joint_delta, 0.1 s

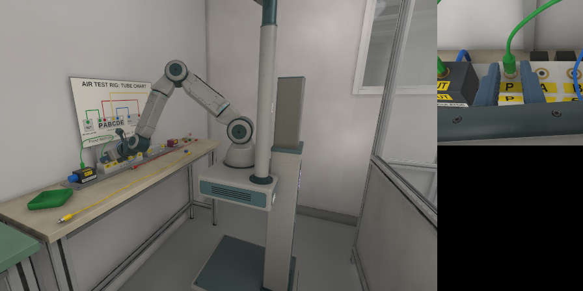R joints -12 45 26 116 35 -55 149, 642 271 81, 91 12 -40, 13 -99 0, 23. Torso joints 468. Base. Camera -230 847 376, 42 -87 -25, -90 -43 -1

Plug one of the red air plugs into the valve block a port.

R507460524539559511517500 B500500500
